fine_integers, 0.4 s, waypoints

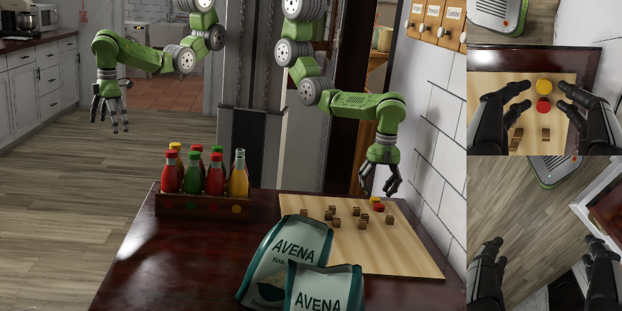R 418 -350 164, 0 0 -100, 49 87 0, 126, tips 18 -74 147, 18 74 147, -18 74 147, -18 -74 147. L 338 518 54, 0 0 -100, -25 97 0, 42, tips 19 29 146, 18 -29 147, -18 -29 146, -18 29 147. Base. Camera 1736 460 604, -91 -26 -33, -30 95 6
41822,-34976,16408,7962,30376,-22,12610,1842,-7385,14667,1842,7367,14672,-1842,7367,14672,-1842,-7367,14672,33845,51782,5434,-3999,31158,-5,4198,1882,2886,14648,1842,-2913,14652,-1842,-2922,14637,-1842,2921,14692,0,0,0

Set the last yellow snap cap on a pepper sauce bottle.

41826,-34973,16408,7962,30378,0,12610,1842,-7381,14669,1842,7362,14675,-1842,7362,14674,-1842,-7362,14675,33865,51663,2585,-3994,31159,3,2545,1882,2004,14645,1842,-2053,14648,-1842,-2184,14633,-1842,1891,14689,2,15,-2
